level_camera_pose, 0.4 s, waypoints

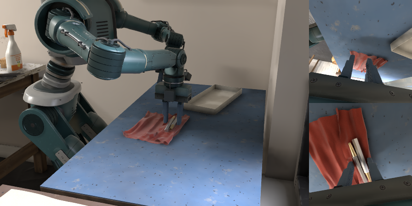R 64 443 1144, 0 100 0, 93 0 -37, 35. L 40 401 1358, -20 81 -55, 94 1 -33, 30. Base. Camera 475, 0 32 95, 100 -1 0
R516611536500600500593500463035 L510600590480581445594501467030 B500500500

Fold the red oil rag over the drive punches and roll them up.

R516609536500600500593500463038
